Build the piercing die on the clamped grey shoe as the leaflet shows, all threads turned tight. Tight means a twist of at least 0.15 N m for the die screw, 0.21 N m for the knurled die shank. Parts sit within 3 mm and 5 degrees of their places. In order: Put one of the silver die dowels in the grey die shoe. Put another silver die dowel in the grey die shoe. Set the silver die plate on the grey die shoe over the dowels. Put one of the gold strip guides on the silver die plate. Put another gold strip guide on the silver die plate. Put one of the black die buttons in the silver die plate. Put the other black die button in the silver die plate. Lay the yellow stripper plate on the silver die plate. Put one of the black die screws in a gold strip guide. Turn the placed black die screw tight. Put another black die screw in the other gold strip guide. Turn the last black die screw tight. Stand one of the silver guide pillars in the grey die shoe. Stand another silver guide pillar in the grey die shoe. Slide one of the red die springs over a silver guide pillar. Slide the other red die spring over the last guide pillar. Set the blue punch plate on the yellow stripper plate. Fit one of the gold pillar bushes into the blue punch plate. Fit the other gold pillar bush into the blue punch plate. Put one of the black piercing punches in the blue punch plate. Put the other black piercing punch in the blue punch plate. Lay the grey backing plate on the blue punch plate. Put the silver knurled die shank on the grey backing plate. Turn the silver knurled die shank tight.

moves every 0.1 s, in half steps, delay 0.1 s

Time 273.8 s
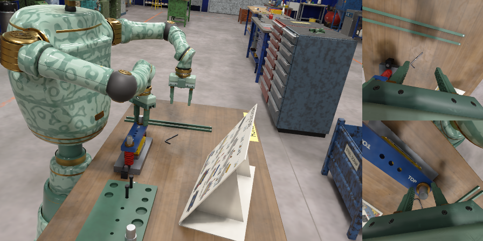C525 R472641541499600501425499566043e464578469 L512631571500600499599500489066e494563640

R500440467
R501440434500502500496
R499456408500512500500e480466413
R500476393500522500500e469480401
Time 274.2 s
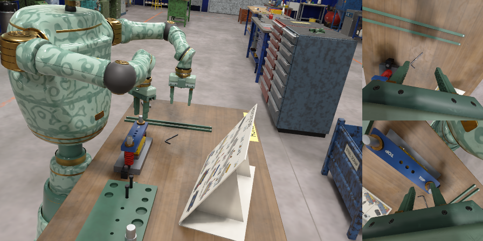C525 R473630529500600501428499569039e463569457 L513631571500600499599500489066e494563640

R501494389497524500500e460494402
R501502386497522500496e450498402
R501506386499520502500
R499506385499518502500
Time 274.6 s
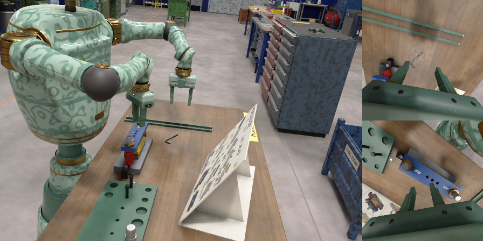C525 R473629505500600501440500580035e452568435 L513631571500600499599500489066e494563640

R501508383499520502500
R499512385497522500494
R500520388497524500500
R499530392500524500500
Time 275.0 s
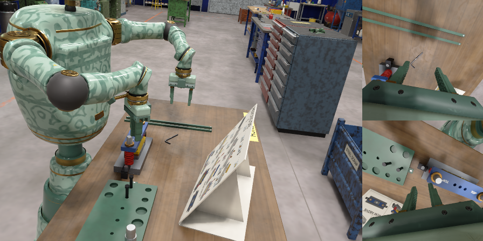C525 R474632481500600500453500588029e437568419 L512631571500600499599500489066e494563640

R501550402500516500500
R499566418
R498568450
R499558479
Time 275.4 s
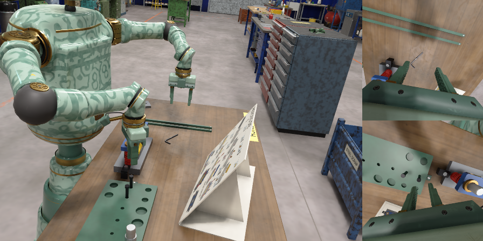C525 R474643465500600501459499591029e426574413 L512630570500600499599500489066e494563640

R499534494
R500512500
hold
hold
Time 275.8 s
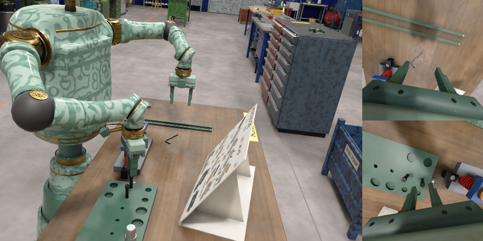C525 R474649463500600500459500591029e424578413 L512631571500600499599500489066e494563640

hold
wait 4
R498510499
R498522499
R498526499
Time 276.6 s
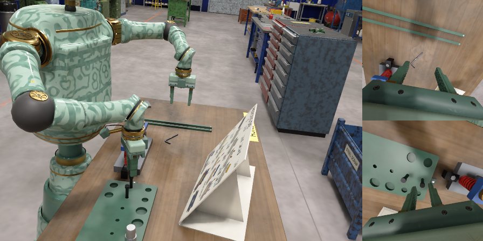C525 R474651463500600500459500591029e424579413 L512631571500600499599500489066e494563640

R497524500
R499514502
R500504500501500498500
hold
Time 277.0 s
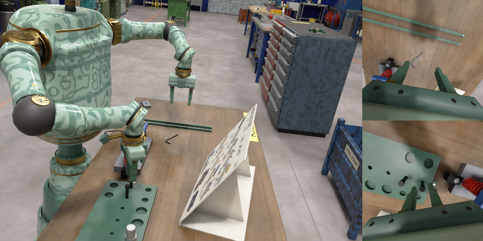C525 R474655463500600500459500591029e424581413 L512631571500600499599500489066e494563640

hold
hold
R499500502500500500471
hold
hold
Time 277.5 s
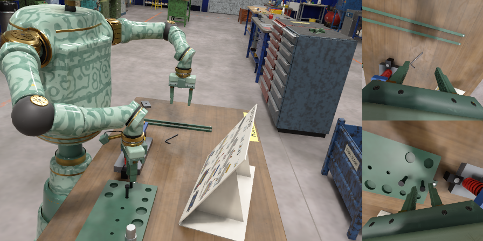C525 R474655463501600501459500591013e424581413 L512631571500600499599500489066e494563640

R498498499
hold
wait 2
R500478500
R500454503
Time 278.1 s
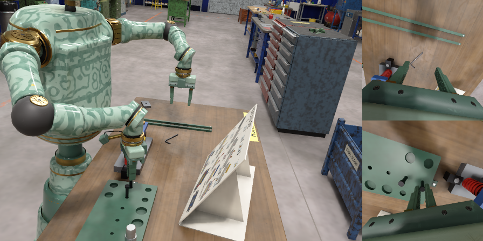C525 R474654463501600501459499591012e424581413 L512631571500600499599500489066e494563640

R501426506
R498408512
R499398524
R497400539e527446508
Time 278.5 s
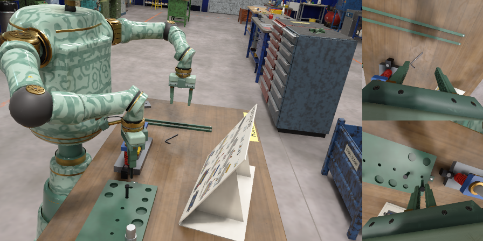C525 R474638465501600501459500591012e425570412 L512631571500600499599500489066e494563640

R497412562
R495428580499498502500
R494452597
R492472606
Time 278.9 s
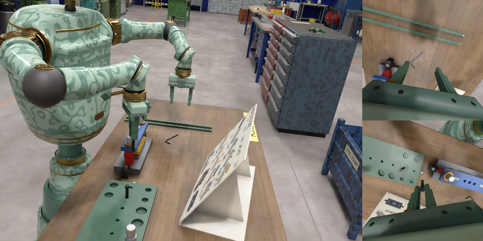C525 R473621478501600500459500591012e437560419 L512631571500600499599500489066e494563640

R493486609
R493494609e570488576
R494508607500500500500e568504585
R495522600
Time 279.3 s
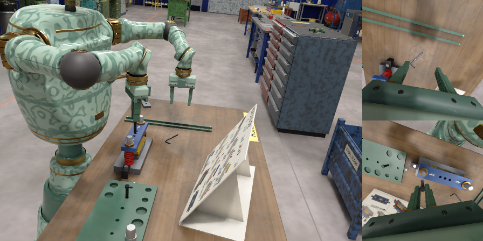C525 R471618501500600499459501591012e452557435 L512631571500600499599500489066e494563640

R497536569
R497542533
R497530510
hold
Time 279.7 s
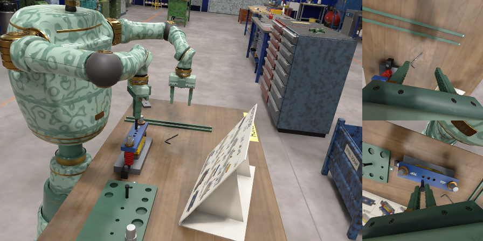C525 R471626514500600499459501591012e458561443 L513631571500600499599500489066e494563640

hold
hold
hold
hold
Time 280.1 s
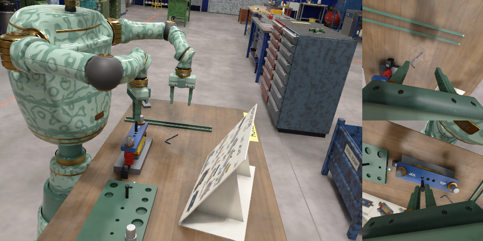C525 R471626514500600500459500591012e458562443 L512631571500600499599500489066e494563640

hold
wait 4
R498502499
R497506498
R494508498503500500500
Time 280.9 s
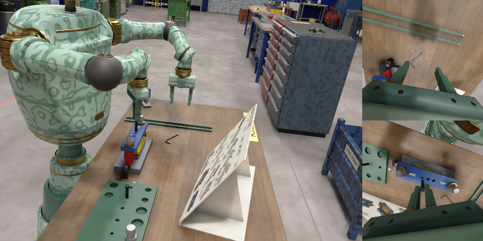C525 R471627514500600500459500591012e458562443 L512631571500600499599500489066e494563640

R492508497
R492508497503498500500
R494508498
R497508500500500500500
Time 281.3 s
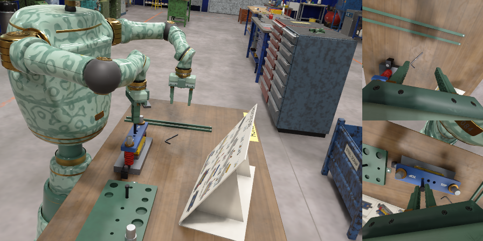C525 R469629513500600502458498591012e457564441 L512631571500600499599500489066e494563640

R500506500
R500506500
R500506500
hold
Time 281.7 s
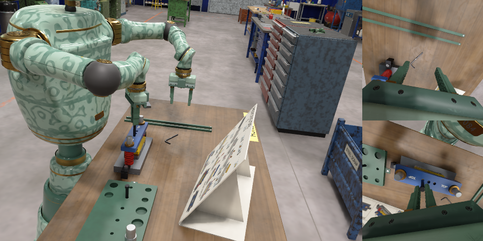C525 R469630513500600501458499591012e457565442 L512631571500600499599500489066e494563640

R499502502
R499504502
hold
R500500500
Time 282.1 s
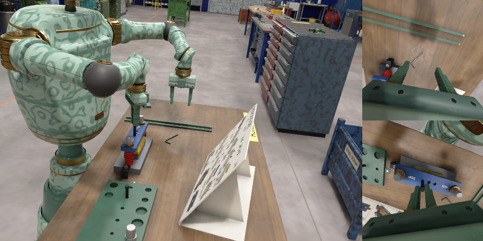C525 R469631513500600501458499591012e457565442 L512630571500600499599500489066e494563640

hold
hold
R497500500
hold
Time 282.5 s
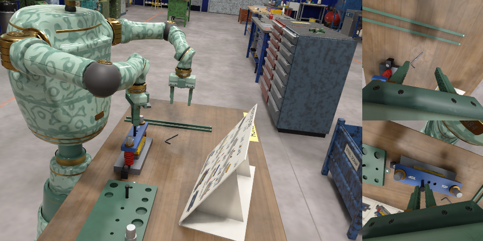C525 R469631513500600501458499591012e457566442 L512631571500600499599500489066e494563640

hold
R500490500
R502480501
R503476502
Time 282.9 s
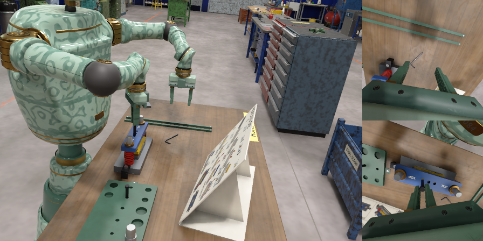C525 R470629513500600501458499591012e457564442 L512631571500600499599500489066e494563640

R505480504
R503488502
hold
hold
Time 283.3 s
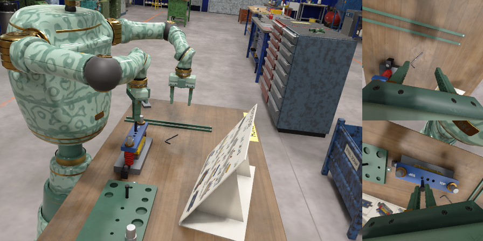C525 R470626514500600501458499591012e457562442 L512631571500600499599500489066e494563640

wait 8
R497500500
R496504499
R494508498
R494510498
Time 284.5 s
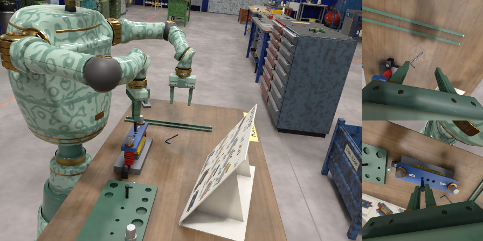C525 R470627513500600501458499591012e457562442 L512631571500600499599500489066e494563640

R496510499501500498500
R497508500
R497508500
R498508499
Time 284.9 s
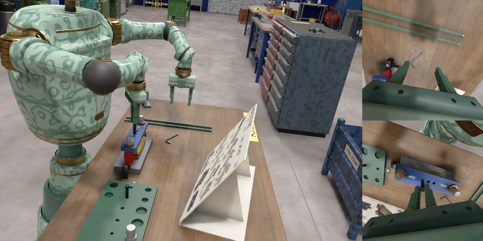C525 R469629513500600502458498591012e457564441 L512631571500600499599500489066e494563640

R500506500
R500504500
R500504500
R500504500
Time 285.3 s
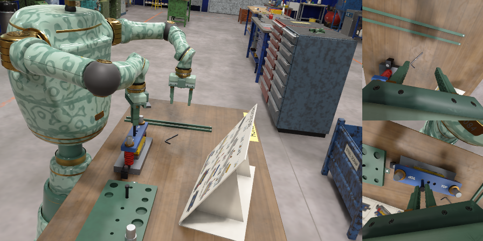C525 R469631513500600502458498591012e457565441 L512631571500600499599500489066e494563640

R500504500
R498504499
R500506500
R500508500
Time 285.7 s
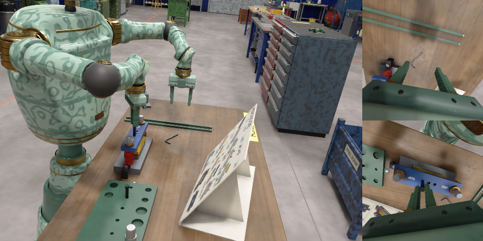C525 R469632513500600502458498591012e456566441 L512631571500600499599500489066e494563640

R500510500
R500510500
R500510500
R500510500
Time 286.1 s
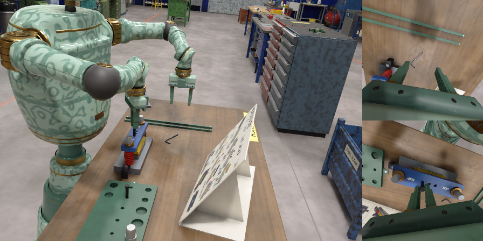C525 R469634513500600502458498591012e456568442 L512631571500600499599500489066e494563640

R500510500
R500512500500502497500
R498512499
R498510499
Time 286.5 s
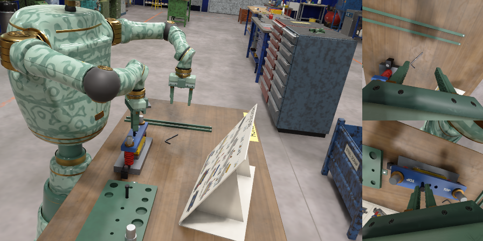C525 R469636513501600502459499591012e456569442 L512631571500600499599500489066e494563640

R500510500
R500512500
R500512500500500497500
R498510499
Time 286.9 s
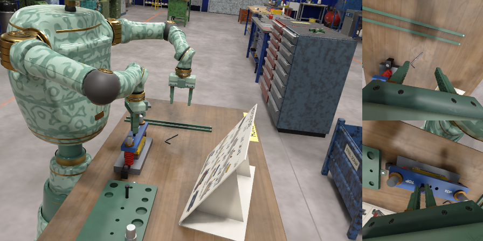C525 R469639513502600502459499591012e456571442 L512631571500600499599500489066e494563640

R500510500
R500510500
R500510500
R500510500e497516500
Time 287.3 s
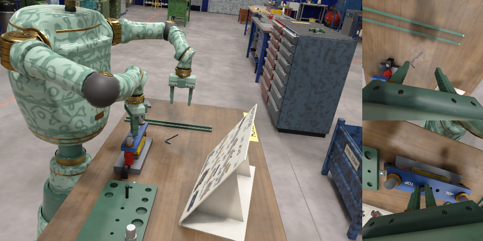C525 R469641513502600502459499591012e456573442 L512631571500600499599500489066e494563640

R500512500
R500512500
R500500500
hold
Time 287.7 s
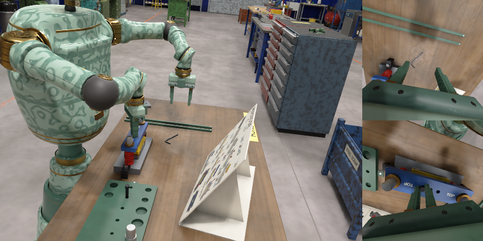C525 R469643513503600502459499591012e456575442 L512631571500600499599500489066e494563640

hold
hold
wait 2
R498500499500500500511
hold
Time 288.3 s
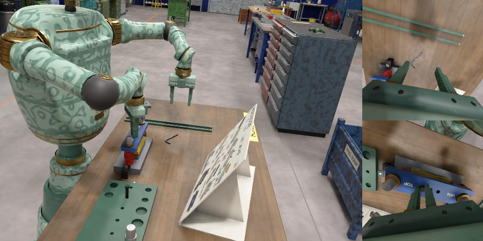C525 R469643513502600502459499591014e456575442 L512631571500600499599500489066e494563640

hold
hold
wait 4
R500478500
R500454497
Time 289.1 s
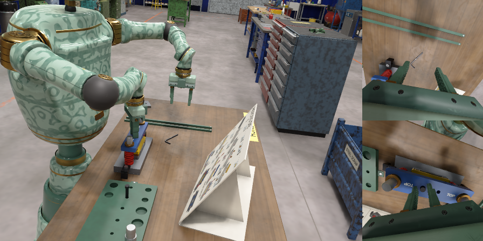C525 R469642513502600502459499591023e456574442 L512631571500600499599500489066e494563640

R501432480
R501424457
R503446426
R504480401499500502503e440492422
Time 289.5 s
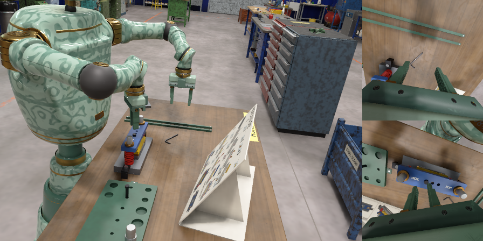C525 R470628507503600502459499591023e451563433 L512631571500600499599500489066e494563640

R504508391498500503500e431516423
R504524391
R503532393498500503500
R502538394
